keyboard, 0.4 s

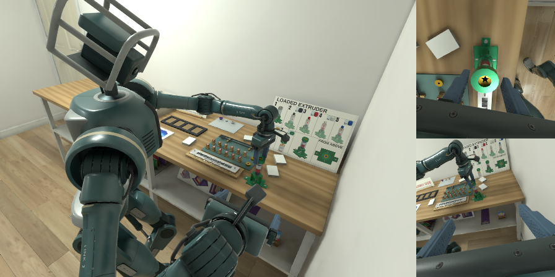R 105 381 343, 44 41 80, 86 7 -51, 110. L 249 570 789, 1 100 0, -73 1 -69, 55. Base. Camera 1510, 2 52 85, 100 -4 0

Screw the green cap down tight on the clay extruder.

L> q45
